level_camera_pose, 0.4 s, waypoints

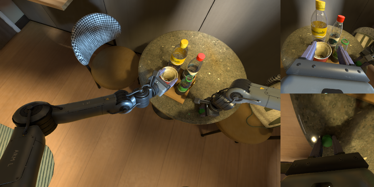R 368 737 173, 0 100 0, 10 0 100, 34. L 144 566 316, 68 31 67, 70 0 -72, 69. Base. Camera 1543, 0 93 36, 100 0 0
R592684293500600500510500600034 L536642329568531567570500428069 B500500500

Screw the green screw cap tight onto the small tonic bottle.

R592683293500600501510499600000 L536642327568531567570500429069
